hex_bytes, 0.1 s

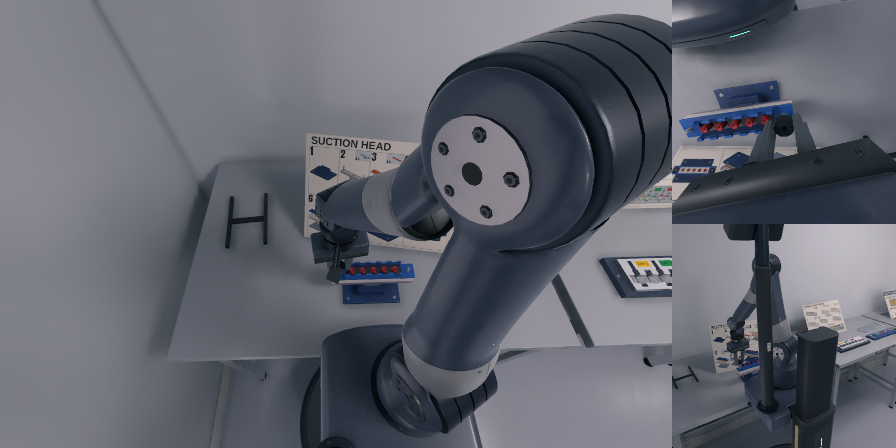R 8 601 290, 0 100 0, -98 0 -18, 27. Base. Head -2 56. Camera 744, 0 83 56, 100 0 0

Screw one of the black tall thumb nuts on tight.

7F080080C800800800FE7800800800800800
